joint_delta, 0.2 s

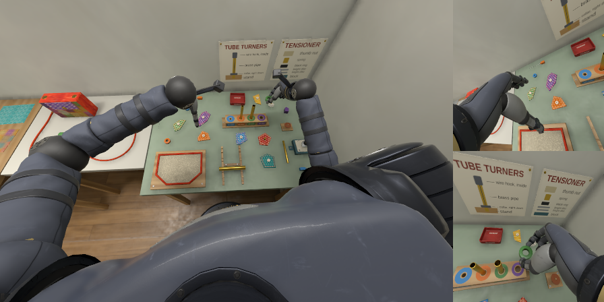R joints 4 26 12 109 20 -72 48, 540 -391 970, 30 32 -90, 74 -67 1, 18, tips 15 23 124, 15 68 126, 6 45 63, -10 43 57, -22 42 51. L joints 66 15 -78 104 31 -95 79, 518 -28 1036, 0 0 -100, -100 0 0, 96, tips 15 12 123, 21 -106 124, 4 -106 125, -13 -107 122, -28 -104 102. Torso joints 810. Base. Camera 108 -21 1500, 41 -14 -90, -33 -94 0

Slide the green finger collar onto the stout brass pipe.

R512508470500553507453485t500506500i501494499m500500501r500500500l501500500 B500500500
